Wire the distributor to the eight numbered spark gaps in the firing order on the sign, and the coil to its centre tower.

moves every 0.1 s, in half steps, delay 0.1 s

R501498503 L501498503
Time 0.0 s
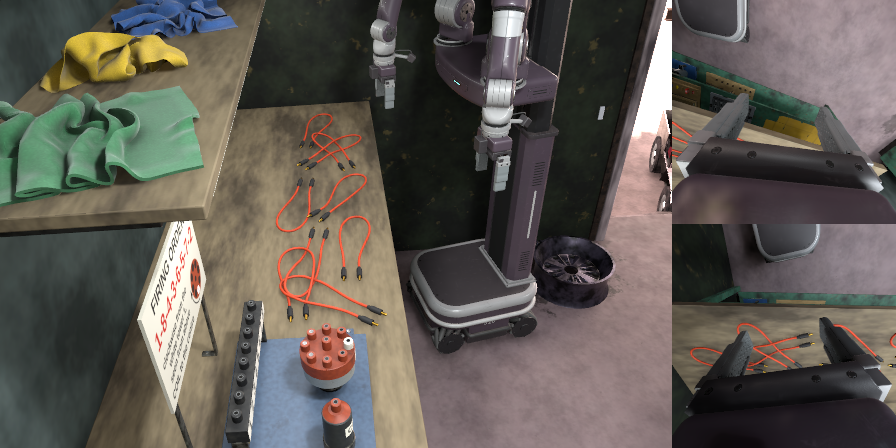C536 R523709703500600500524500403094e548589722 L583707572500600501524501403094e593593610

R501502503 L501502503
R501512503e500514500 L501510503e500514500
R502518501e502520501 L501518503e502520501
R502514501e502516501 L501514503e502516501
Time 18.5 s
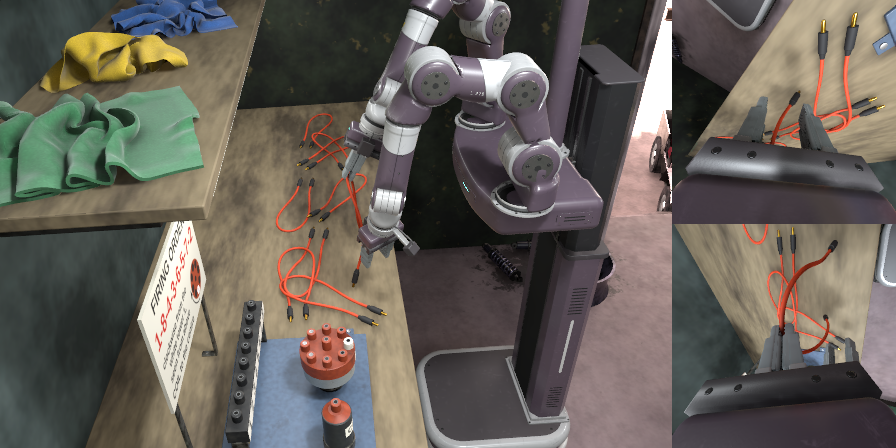C536 R491692557454589497589545496006e553586584 L507730524491595529416508446045e534609507

L502518496470522494500
L498516495470522501500
L496516496471522508500
L495516497475520514500
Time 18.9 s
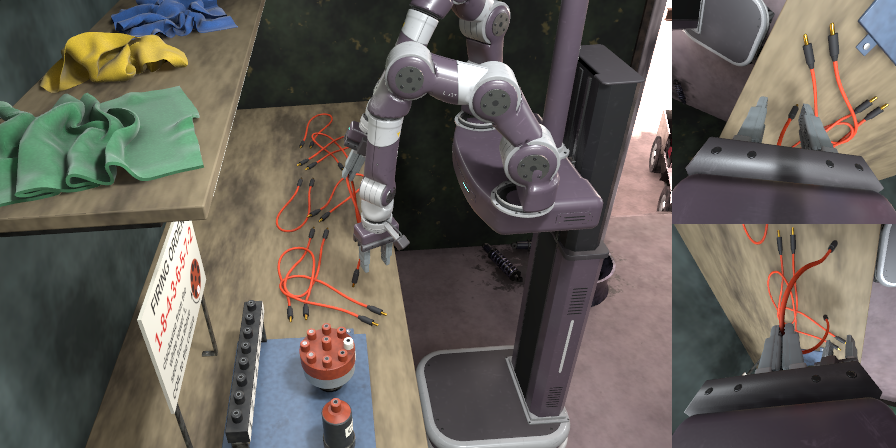C536 R491692557454589497589545496006e554586584 L507735523496600509409500459045e525609515

L493516496480518522500
L492516498485514526500
R503498499500500500500 L493516501493508528500
L492516503500504527500
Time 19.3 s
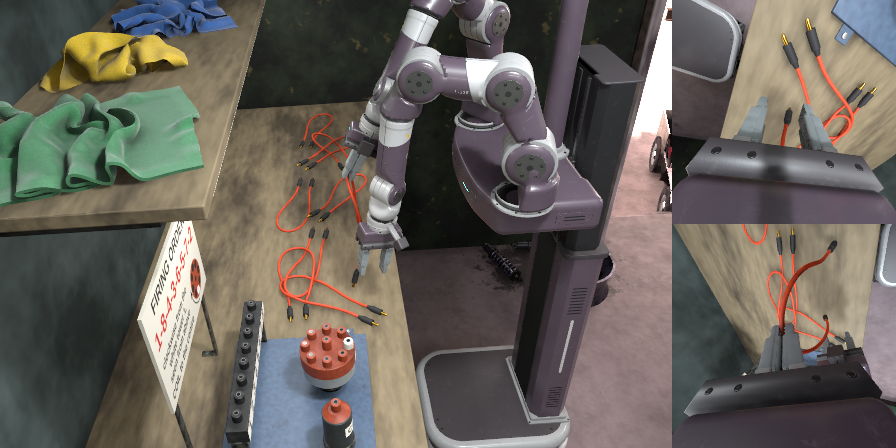C536 R492692557455589497589545496006e554586584 L504739522481598496406481472045e531614520

L495514502506500523500
L496514498506498519500e563538482
L498512499509496518500e526526488
L496514504517494520500e501520489
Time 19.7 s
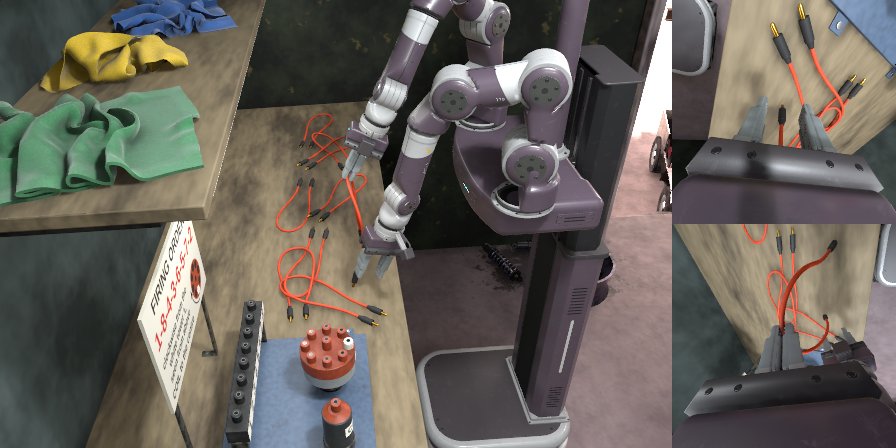C536 R492692557455589497589545496006e553586584 L502742522465594500411466470045e547622517

L492516512525492521489e487524487
L493518514531490520500e474526485
L494518513532490516500e462528481
L494518513534488512500e457532479
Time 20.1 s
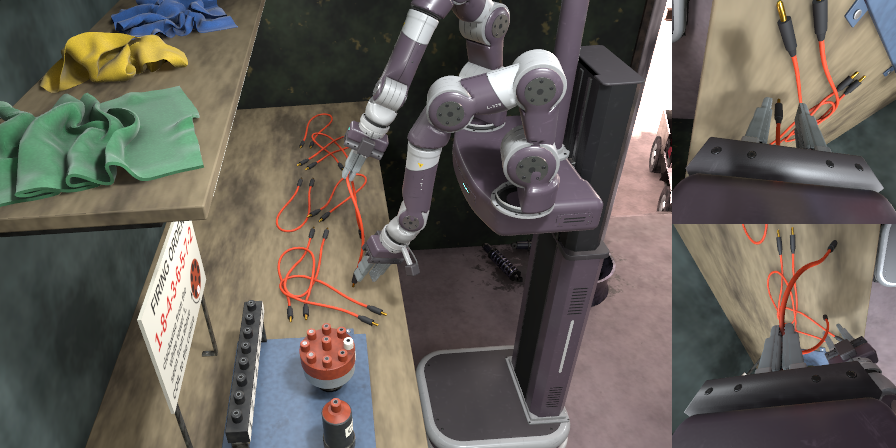C536 R491692557455589497589545496006e554586584 L500745524451586514418460458034e545627515

L491518513535488511500e458536477
L489516517528490507500e463536484
L488516519520494505500e467532495
L487518522511496501500e468526506
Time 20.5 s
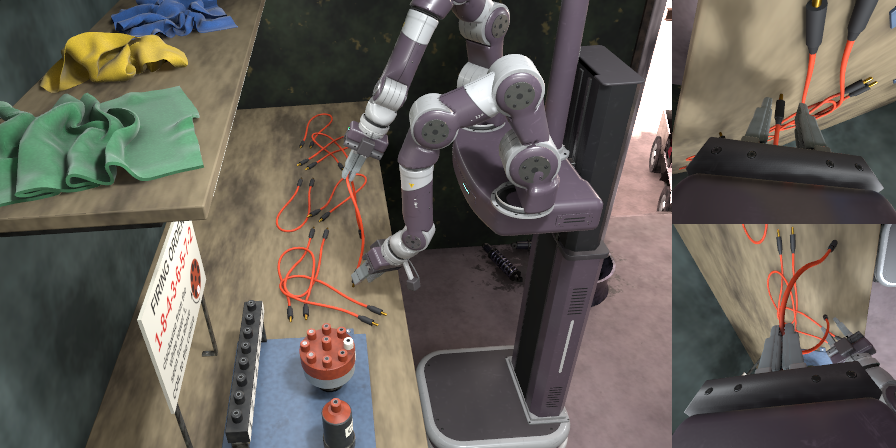C536 R491692557455589497589545496006e554587584 L498749528444578528425466444034e536634511

L486518524504498500500
L489510517
L496502507
R504498502
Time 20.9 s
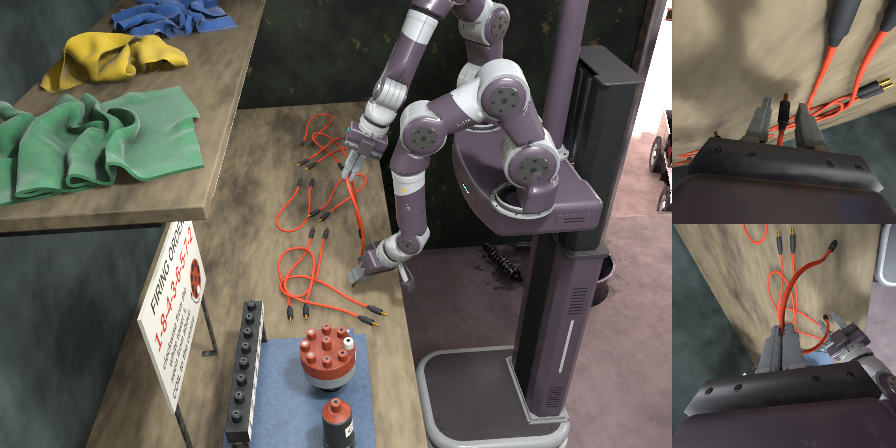C536 R491692557455589497589545496006e554587584 L495752532444577530425468442034e532639514

hold
L503498499500500500466
hold
hold
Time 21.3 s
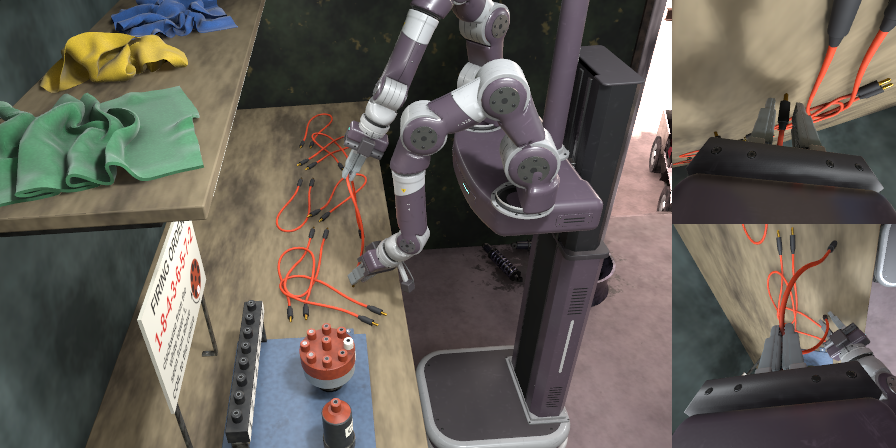C536 R491692557455589497589545496006e554587584 L495752532444577530425468442014e532639514

hold
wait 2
R502500501e492494494 L497482501500502500500
R502502501e490494493 L492460503
R502504501e495502497 L485434504499504497500
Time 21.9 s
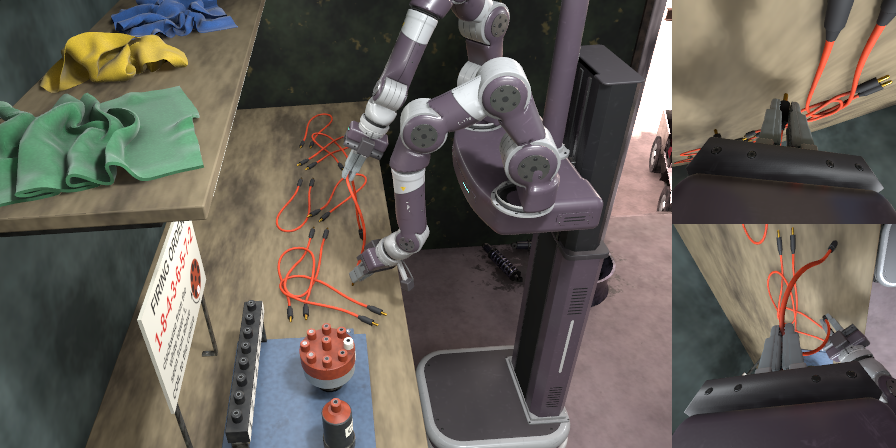C536 R491692557455589497589545496006e553586584 L494750532444577530425468442014e532637514

R504506502 L482416505
R504504502 L478402505497504496500
R504502500500500500534 L475396506495506497500
L475394506492506498500
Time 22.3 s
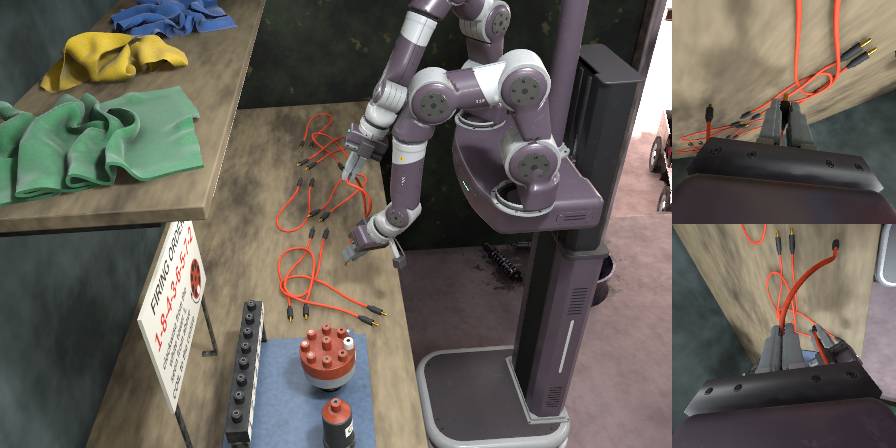C536 R491693557455589497589545496006e553587584 L490732532446579530423469445014e536621513

R504498502 L474396507489504499500
R513490509 L474398512486504502500
R528480516 L475398519482506505500
R546472529 L475398528481506506500
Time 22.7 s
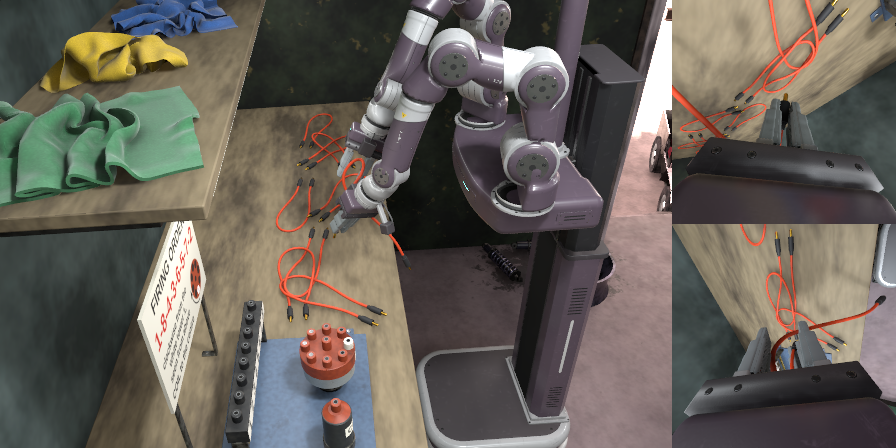C536 R493692558455589497589545496040e553586584 L484711534447581525421464450014e545604514

R555474543496500498500 L476400535482504505500
R543506557493498492500 L480410541486502502500
R524544565488498488500 L484424546491502500500
R510568565481502484500 L482436545497502496500
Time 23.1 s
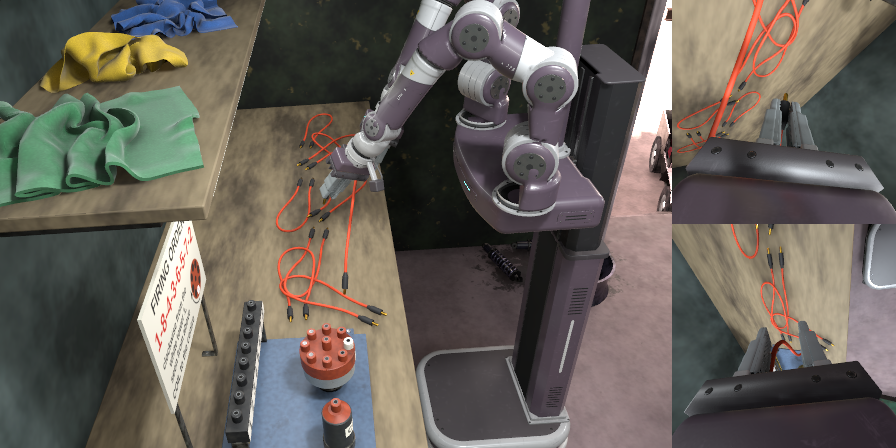C536 R502691568458590493591542495040e561582592 L479691541445582517421456457014e554593518

R503572562478504482500 L483446543501502494500
R499570557476506481500 L489462535503502495500
R499566553476508481500 L494472526504502496500
R500558545475508483500 L499482515
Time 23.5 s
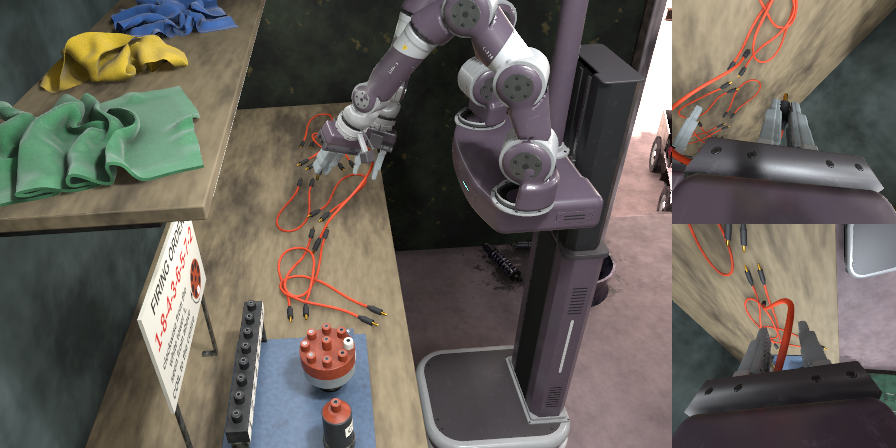C536 R502706581470593478595527486040e551588597 L476681549448584517419459458014e552583521

R500552540474510485500 L504492506503502499500
R501548538471514486500
R498544537472514489540
R498540532474514489500
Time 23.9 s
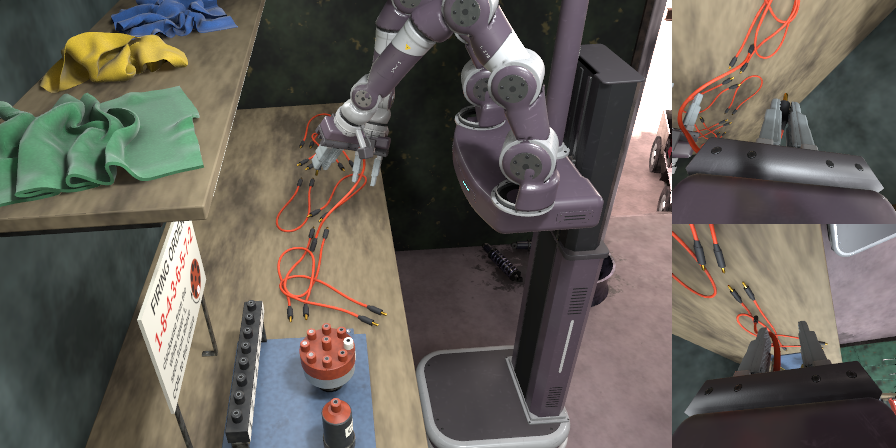C536 R502718589478589461596512474041e534597608 L476679550449584519418460459014e552582521

R497536528475514492500
R498526521480512495500
R499516515487508496500
R502506505492504498500
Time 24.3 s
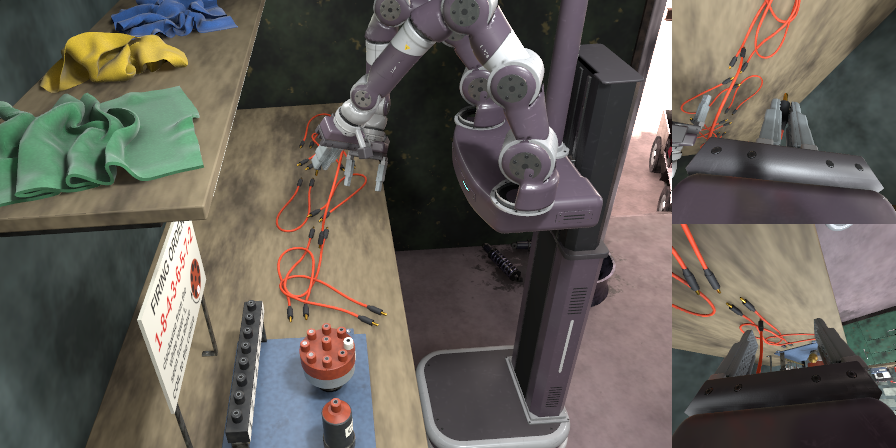C536 R501725595479583448593501464080e526608620 L476679551449584519418460459014e552582521

hold
hold
hold
hold
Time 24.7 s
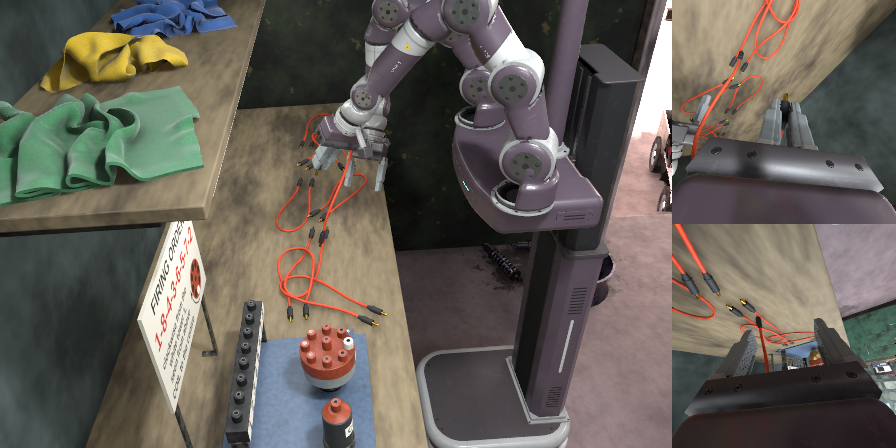C536 R501725595479582446593500463080e525610623 L476679550449584519418460459014e552582521

R501498498
R500498496
hold
hold
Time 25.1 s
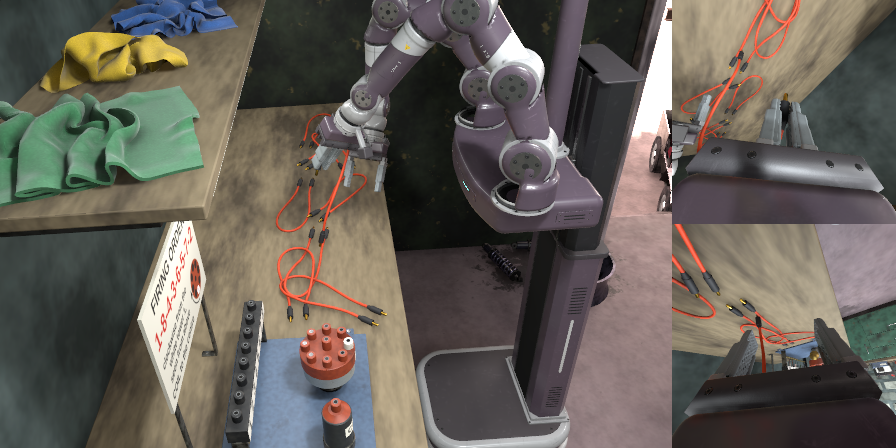C536 R501725595479582446593500463080e525610623 L476679550449584519418460459014e552582521

hold
hold
hold
hold
R503498499
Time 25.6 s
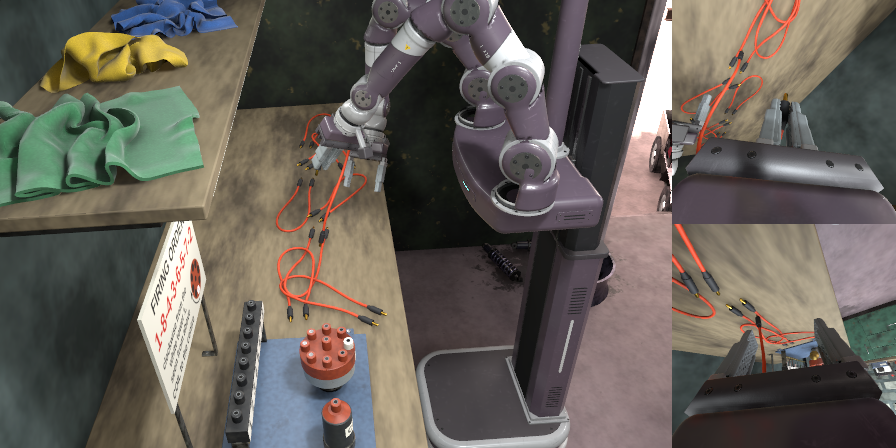C536 R501725595479582446593500463080e525610622 L476679550449584519418460459014e552582521

hold
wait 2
R488508492498496504465
R471522486498492508500
R453538477496488513500
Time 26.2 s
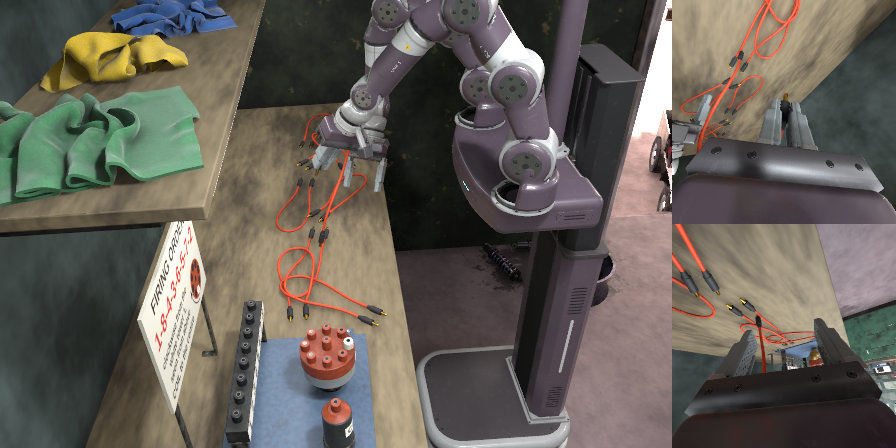C536 R500726594479581446593500464072e524611622 L476679550449584519418460459014e552582521

R438548472493486519500
R429556467491484522500
R428556465490486524489
R438548467492490521500
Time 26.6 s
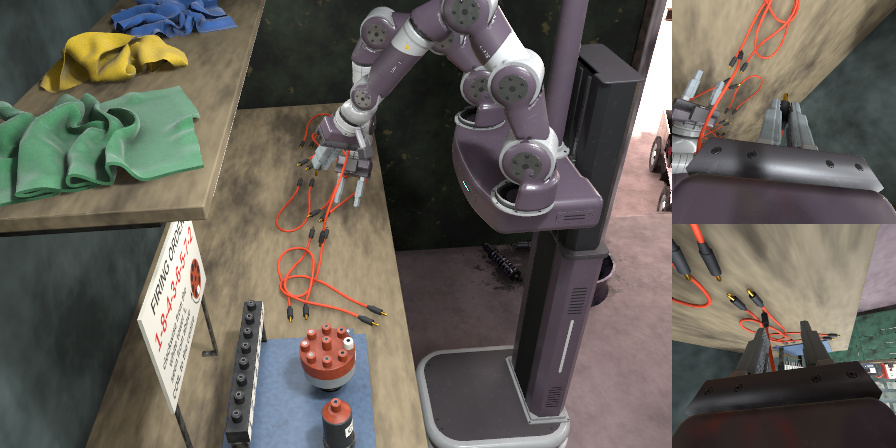C536 R487736589476576439596510474045e515624621 L476679550449584519418460459014e552582521

R450540471494492517500
R463530475496496513500
R473524478497498510500
R480520477499498506500
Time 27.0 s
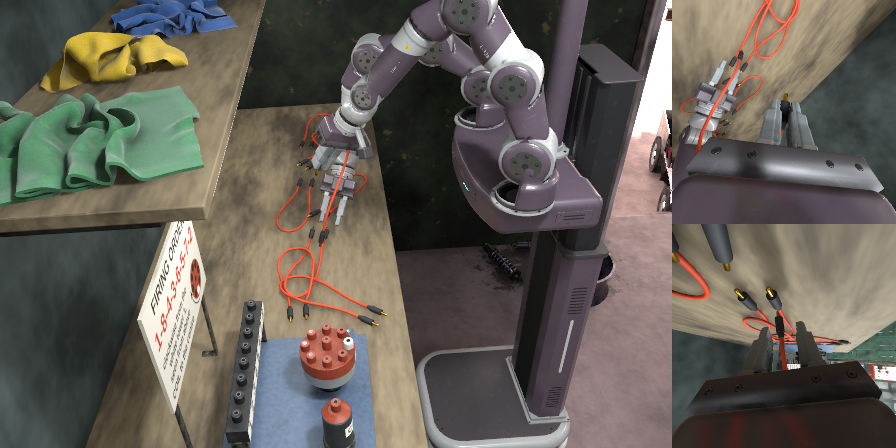C536 R476746582471569434596520480034e510638618 L476679550449584519418460459014e552582521

R484520474498500504500
R490518471498500504500
R494514472
R498508481
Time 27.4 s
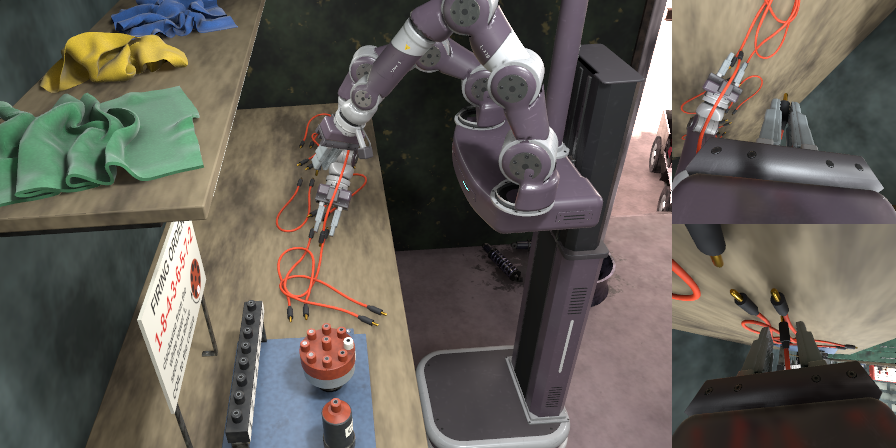C536 R472751576470567432595523481034e508645613 L476679550449584519418460459014e552582521

hold
hold
hold
R502498501500500500466
